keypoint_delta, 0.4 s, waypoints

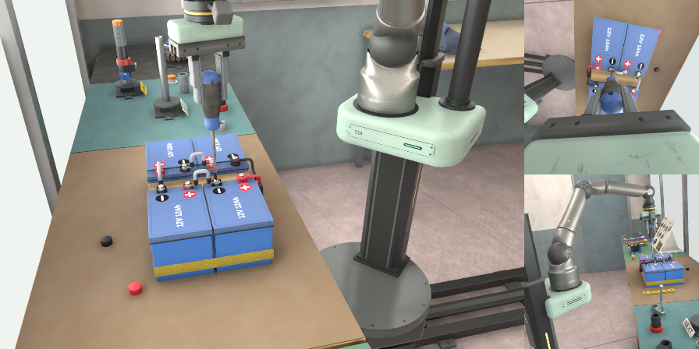R -88 263 729, 0 100 0, -89 0 -47, 31. Camera 1312, 0 50 87, 100 1 0

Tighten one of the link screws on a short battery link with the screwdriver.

R500507501467500493536501506
